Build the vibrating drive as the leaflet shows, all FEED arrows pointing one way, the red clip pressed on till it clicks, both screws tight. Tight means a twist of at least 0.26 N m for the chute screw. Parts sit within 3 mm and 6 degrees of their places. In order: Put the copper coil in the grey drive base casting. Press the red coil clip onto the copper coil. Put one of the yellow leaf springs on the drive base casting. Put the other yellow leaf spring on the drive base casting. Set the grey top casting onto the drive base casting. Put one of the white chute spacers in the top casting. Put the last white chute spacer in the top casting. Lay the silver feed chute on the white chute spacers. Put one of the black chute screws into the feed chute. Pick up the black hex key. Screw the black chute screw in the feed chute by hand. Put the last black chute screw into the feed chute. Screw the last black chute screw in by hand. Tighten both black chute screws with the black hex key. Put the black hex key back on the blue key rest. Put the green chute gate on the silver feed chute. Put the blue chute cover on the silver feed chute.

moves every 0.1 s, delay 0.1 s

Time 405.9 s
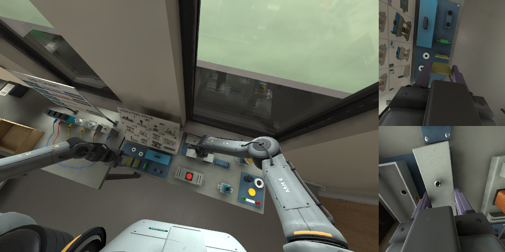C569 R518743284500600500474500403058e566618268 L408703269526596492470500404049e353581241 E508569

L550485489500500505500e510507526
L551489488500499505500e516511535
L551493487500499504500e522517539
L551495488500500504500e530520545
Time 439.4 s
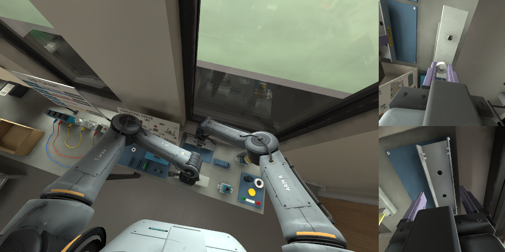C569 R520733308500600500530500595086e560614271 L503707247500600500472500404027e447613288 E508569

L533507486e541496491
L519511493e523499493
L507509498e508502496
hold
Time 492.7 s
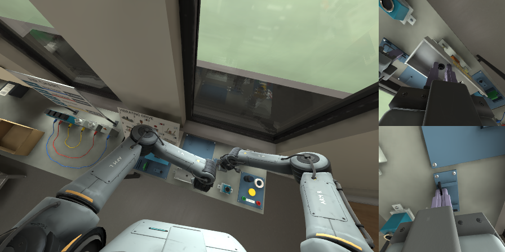C569 R555745266500600500530500596005e600617254 L514713243500600500412501452020e455621281 E508569

L500500500499448500500e500500500
L500500500499447500500e501497502
L500500500500447500500e500500500
L500500500500448500500e501500500
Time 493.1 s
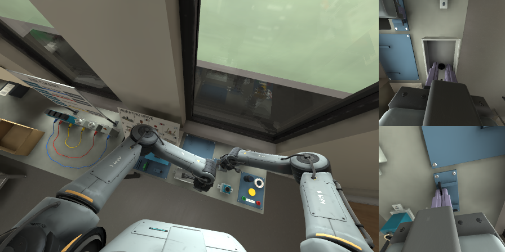C569 R555745266500600500529500596005e600617253 L514713243500600500473500404020e455621281 E508569

L500500500500448500500e500501500
L500500500500447500500e500500500
L500500500499451500500
L500500500500470500500
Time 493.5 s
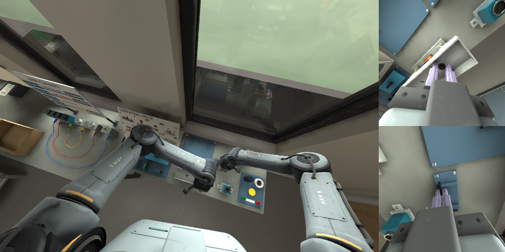C569 R555745266500600500529500596005e600617254 L514713243500600500549500413020e454622280 E508569

L499500500500489500500
L500500500
hold
L501500500500501500480
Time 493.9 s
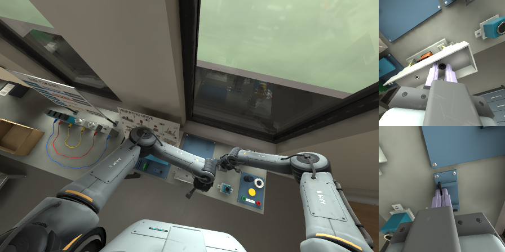C569 R554745266500600500529500596005e600617254 L513713243500600500557500418020e453623280 E508569

hold
hold
hold
L500500500500504500500
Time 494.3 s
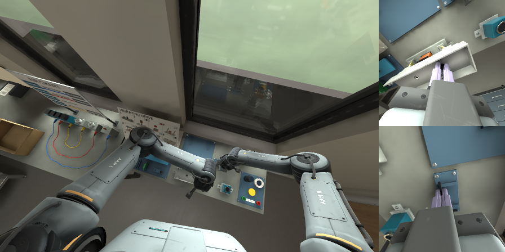C569 R555745266500600500529500596005e600617254 L514713243500600500557500418009e454623280 E508569

L500500500500522500500e507491505
L500500500500542500500
L500500500501551500500
L500500500501552500500e514481508
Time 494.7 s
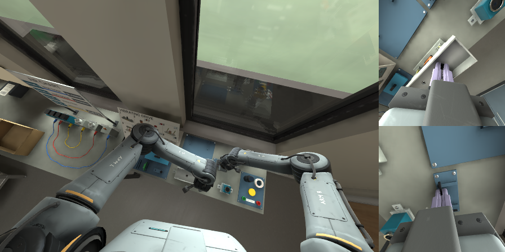C569 R555745266500600500529500596005e600617254 L514713243500600500507500400008e457617283 E508569

L500500500500552500500
L500500500500553500500
L500500500500553500500e508489503
L500500500500552500500e505494501
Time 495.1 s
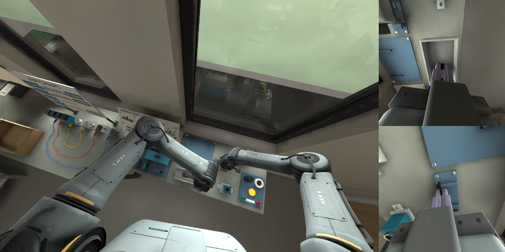C569 R555745266500600500529500596005e600617254 L514713243500600500433500426008e463610285 E508569

L500500500500552500500e502498500
L500500499501553500500e499502499
L500500499501553500500e501500500
L500500499500552500500e501498501
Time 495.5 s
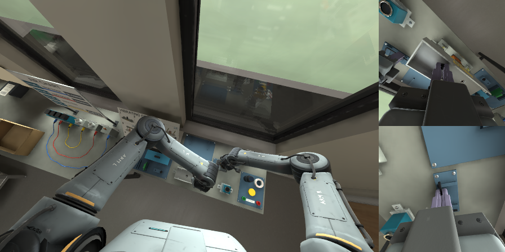C569 R554745266500600500529500596005e600617254 L514713243500600501400500497008e463610285 E508569

L500500499500552500500e498502500
L500500499500553500500e499500500
L499500499500553500500e501498501
L499500500500553500500e498501500
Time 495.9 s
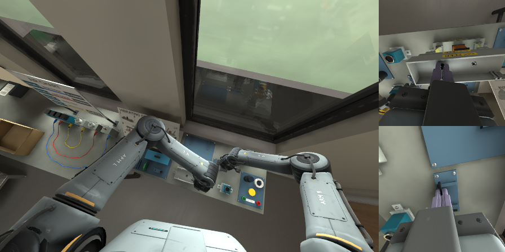C569 R555745266500600500529500596005e600617254 L514713243501600500429500570008e463609285 E508569

L499500500500553500500e500500500
L499500500500552500500e501499500
L499500500500552500500e499502499
L499500500501553500500e498503499
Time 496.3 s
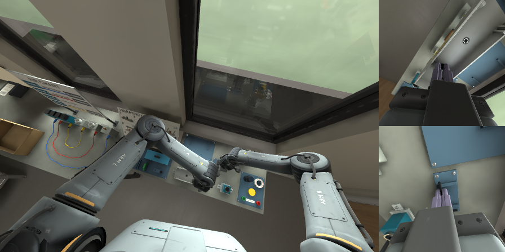C569 R555745266500600500529500596005e600617254 L514713243501600500501500600008e463610285 E508569

L499500500501553500500e501499500
L499500500500552501500e501499500
L499500500500552501500e499502499
L499500500500553500500e501499500
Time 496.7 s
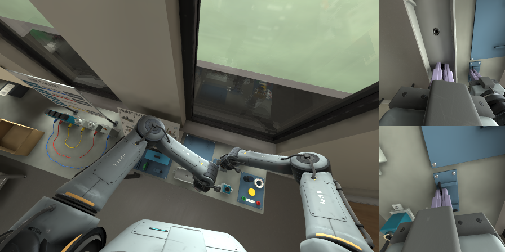C569 R555745266500600500529500596005e600617254 L514713243501600500572500569008e463610285 E508569

L499500501500553500500e501498501
L499500501501549500500e504496501
L500500500501531500500
hold
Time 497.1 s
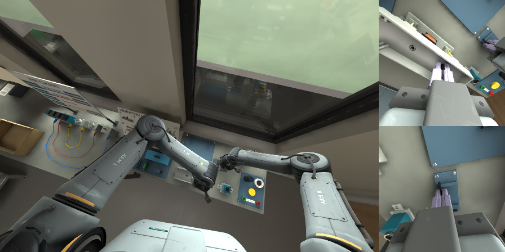C569 R555745266500600500529500596005e600617254 L514713243501600501600499510009e464608285 E508569

hold
hold
L500500500500500500517
hold
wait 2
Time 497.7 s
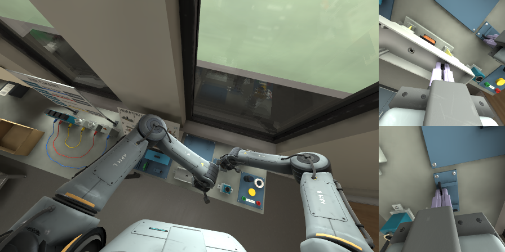C569 R555745266500600500529500596005e600617254 L514713243500600501600499508015e465608285 E508569

hold
hold
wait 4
L500495500
L500485500
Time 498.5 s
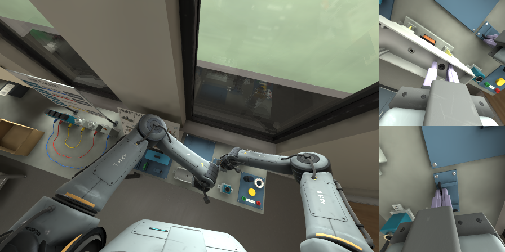C569 R555745266500600500529500596005e600617254 L514713243500600501600499508026e465608286 E508569

L497477501
L491472502
L483474503500494500500
L476482504500484500500
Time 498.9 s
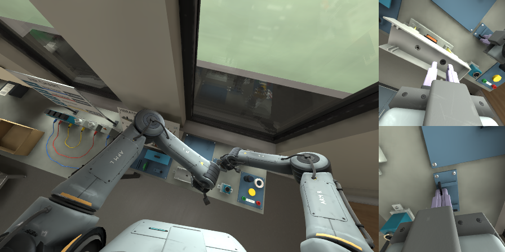C569 R555745266500600500529500596005e600617254 L511702243501600501600499510026e461601290 E508569

L475491504499472500500
L480496504499461500500
L484499503500454501500e484502503
L484500502500452501500e487499503
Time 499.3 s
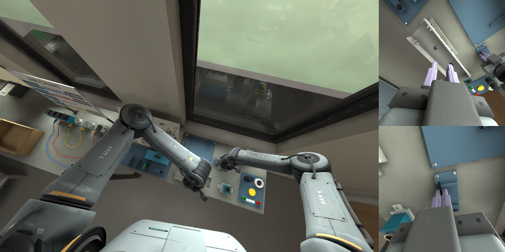C569 R554745266500600500529500596005e600617254 L501698245501600500583499555026e451602293 E508569

L483500503500452500500e481504502
L481501504500452500500e476508501
L480501503500452500500e481499503
L480502504500451500500e481497503
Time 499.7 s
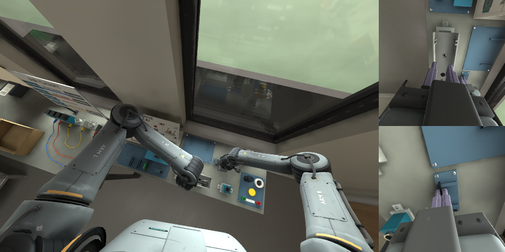C569 R554745266500600500529500596005e600617254 L494698247500600500524500597026e442603294 E508569

L479502504500452500500
L477503503500452500500
L477503504500452500500
L476504505500452500500
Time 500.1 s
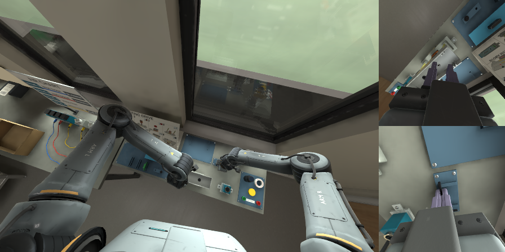C569 R554745266500600500529500596005e600617254 L484699249500600500452500588026e429606293 E508569

L476505505500452500500
L477506504500452500500
L478506503500452500500
L479507503500452500500e469504489
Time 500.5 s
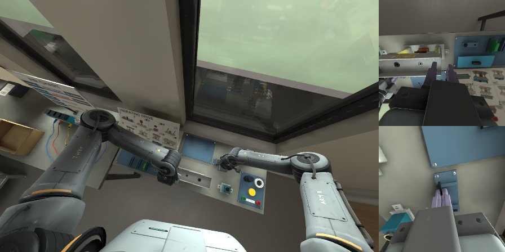C569 R554745266500600500529500596005e600617254 L474702250500600500406500533026e413609289 E508569

L480508504500452500500e470503488
L481509504500452500500e471505486
L482510503500452500500e472506484
L484511503500452500500e473507482
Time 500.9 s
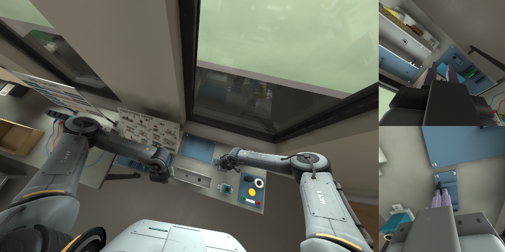C569 R554745266500600500529500596005e600617254 L465705252500600500408500460026e400611283 E508569

L485512503500452500500e473510478
L486513503500452500500
L483519503500461500500
L479529504500478500500
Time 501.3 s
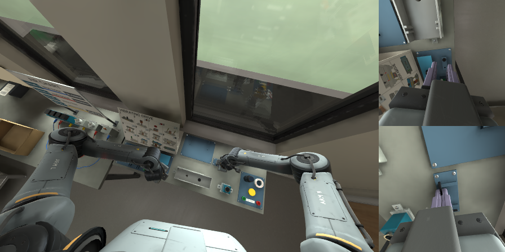C569 R554745266500600500529500596005e600617254 L458711253500600500458500409026e389615273 E508569

L478540504500492500500
L483546503e494508488
L490543502501500499500e502510493
L496535501
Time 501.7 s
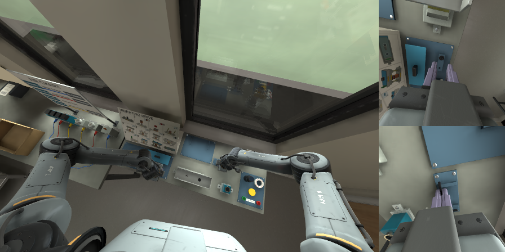C569 R554745266500600500529500596005e600617254 L450729255499600500470499405026e386619268 E508569

L499522500
L500509500
hold
hold
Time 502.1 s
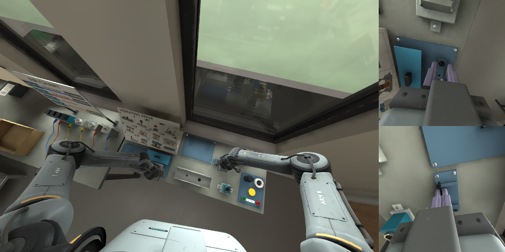C569 R555745266500600500529500596005e600617254 L449737255500600500470500405026e388621267 E508569

hold
hold
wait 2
L500509500
L499516499499499501500
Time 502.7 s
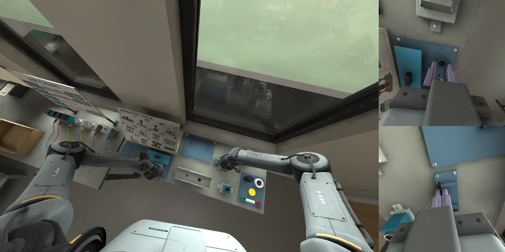C569 R554745266500600500529500596005e600617254 L449739255500600500470500405026e388622266 E508569

L499512499
hold
hold
hold
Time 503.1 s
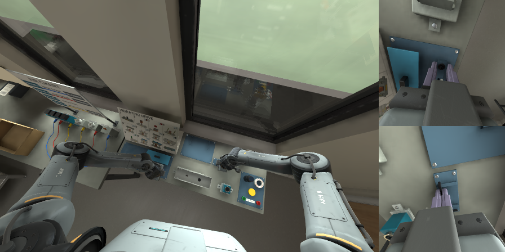C569 R555745266500600500529500596005e600617254 L449742255499600500471499404026e389623266 E508569

hold
hold
L500500500
hold
hold
L500500500500500500474
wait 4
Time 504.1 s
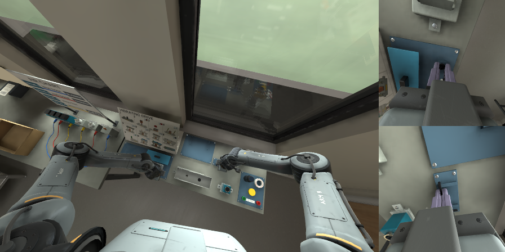C569 R555745266500600500529500596005e600617254 L449742255499600500471499404009e389623266 E508569

hold
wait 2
L500490500
L500479500
L501467500
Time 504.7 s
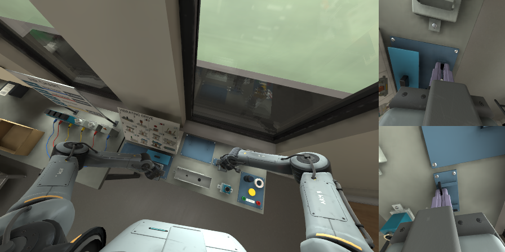C569 R555745266500600500529500596005e600617254 L449739255500600500471499404009e387621266 E508569

L504459499e490484506
L508454499e495484510
L514453499500499500500e502488512
L520456497500491500500e513495515
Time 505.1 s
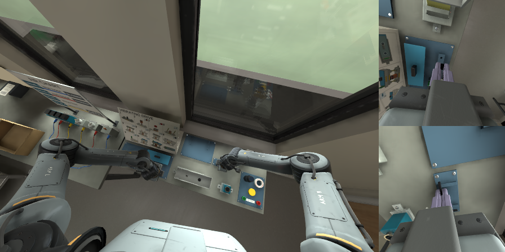C569 R554745266500600500529500596005e600617254 L451720255500600500471500404009e385615270 E508569

L527459496500483501500
L536465496499476501500e541505526
L542473495499471500500e555498535
L546480494499469500500e567490537
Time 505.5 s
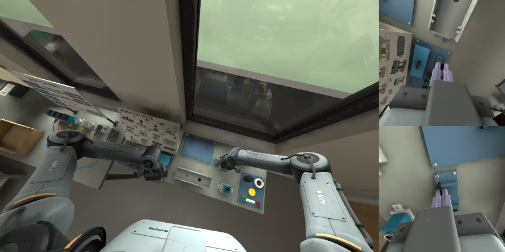C569 R554745266500600500529500596005e600617254 L465703253501600500500500400009e401615281 E508569

L548485494499469501500e572486533
L549491494499467501500e573481526
L546497493500467500500e568480518
L535508495500479500500e548492506
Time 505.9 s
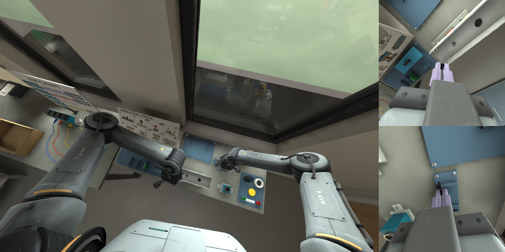C569 R555746266500600500529500596005e600617254 L486698250500600499547499412009e432607292 E508569

L523517497e525506497
L511519498
L503516499
L500509500
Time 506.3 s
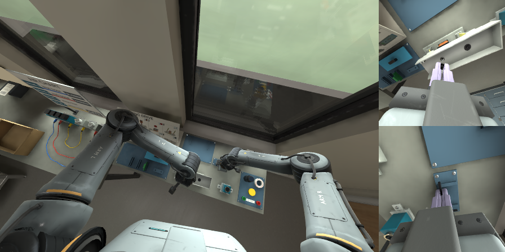C569 R555745266500600500529500596005e600617254 L495704249500600499557499418009e439610291 E508569

hold
hold
hold
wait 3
L500505500500494500500
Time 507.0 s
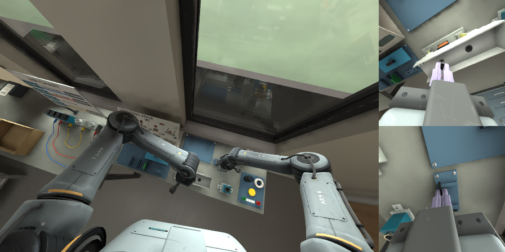C569 R554745266500600500529500596005e600617254 L494706249500600499557499418009e439611290 E508569

L501510499500489500500
L501511499500491500500
L500509499500495500500
L499508500
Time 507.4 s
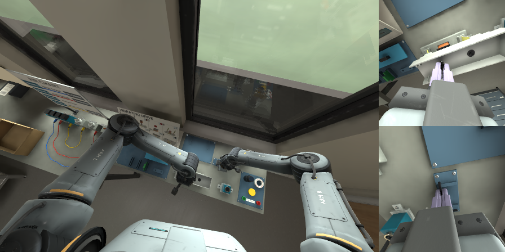C569 R555745266500600500529500596005e600617254 L495710249500600499567499426009e438614289 E508569

L500508500
hold
hold
hold
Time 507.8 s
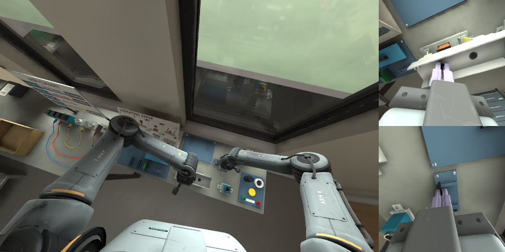C569 R555745266500600500529500596005e600617254 L495712249500600499567499426009e438615288 E508569

L500501500500523500500e507492504
L500501500500545500500
L500501499500552500500e515483508
L500501499500552499500
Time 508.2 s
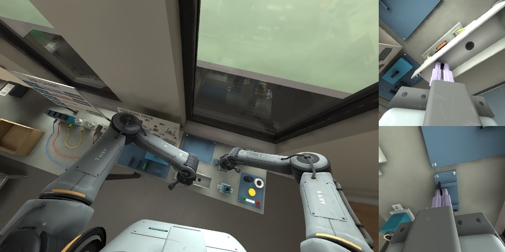C569 R554745266500600500529500596005e600617253 L495712249500600499520500402009e442610290 E508569

L500501499500552499500e516482507
L500501499500552500500
L500501499500553500500e509492502
L499501499500553500500e503497500
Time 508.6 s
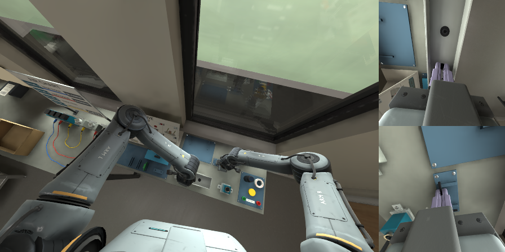C569 R555745266500600500529500596005e600617254 L495712249500600500443500418009e448604293 E508569

L500501498500553500500e502499500
L500501498500552500500e500501500
L499501498499553500500e499501500
L499501498499553500500e499501500
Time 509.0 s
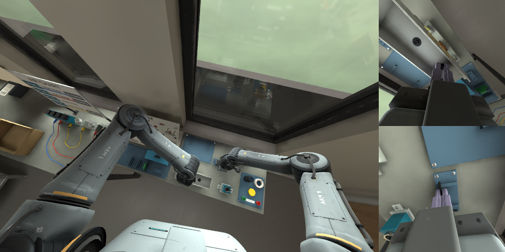C569 R555745266500600500529500596005e600617253 L495712249500600500401500484009e449603293 E508569

L499501498500552500500e499502499
L499501498500552500500e501500500
L499501498499553500500e500500500
L499501498499553500500e501499500
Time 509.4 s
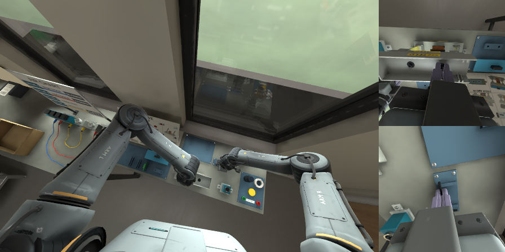C569 R555745266500600500529500596005e600617253 L495712249500600500420500561009e449603293 E508569

L499501498500552500500e500500500
L498501498500553500500e496504499
L498501499499553500500e498501500
L498501499499552500500e500500500
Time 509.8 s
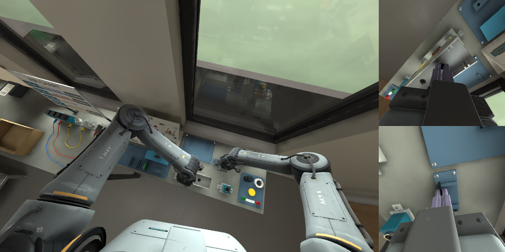C569 R555745266500600500529500596005e600617253 L495712249500600500488500599009e449603293 E508569

L498501499500552500500e500500500
L498501499500553500500e499502499
L498501499500553500500e499502499
L498501499500553500500e499502499
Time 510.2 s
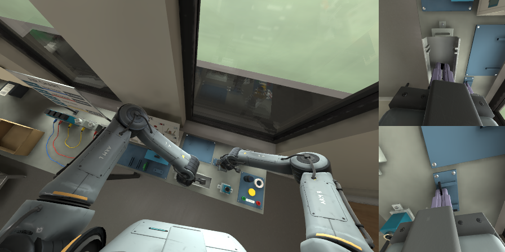C569 R555745266500600500529500596005e600617254 L495712249501600500564500577009e449603293 E508569

L499501500500552500500e503498500
L499501500500548500500
L499501500500530500500
L499501500500511501500
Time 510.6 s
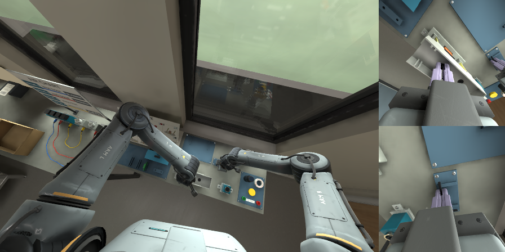C569 R555745266500600500529500596005e600617254 L495712248501600499597500522009e451600293 E508569

hold
hold
L499501500500499500512
hold
hold
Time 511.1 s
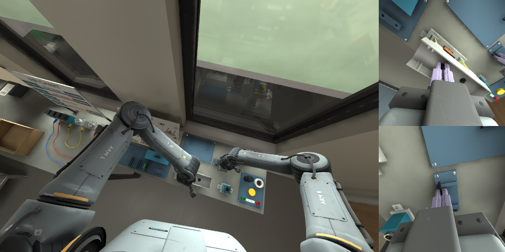C569 R555745266500600500529500596005e600617254 L495712249500600499598500520009e452600293 E508569

hold
hold
hold
hold
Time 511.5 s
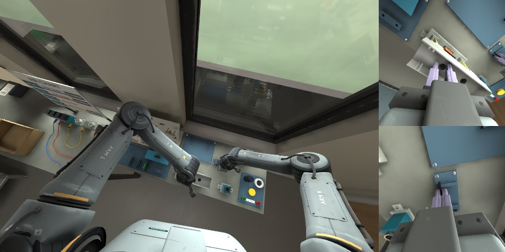C569 R555745266500600500529500596005e600617254 L495712248500600499598500521021e452600293 E508569

L500500500
L500500500500496500500
L500500500500478500500
L500500500500458500500
L500500499500449500500
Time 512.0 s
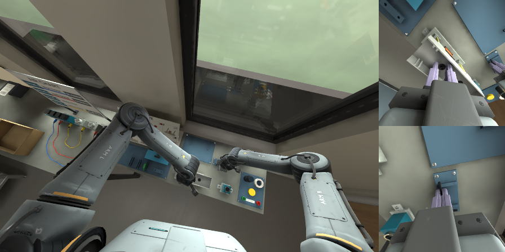C569 R555745266500600500529500596005e600617254 L495712248500600499585500552021e448604293 E508569

L500500500500448501500
L500500500500448501500
L500501500500448500500
L500501500500447500500
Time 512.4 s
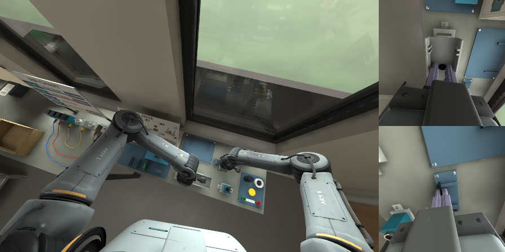C569 R555745266500600500529500596005e600617254 L495712248500600499522501597021e441612290 E508569

L500500500500447500500
L500500500501448500500
L500500500500448501500
L500500500500448501500
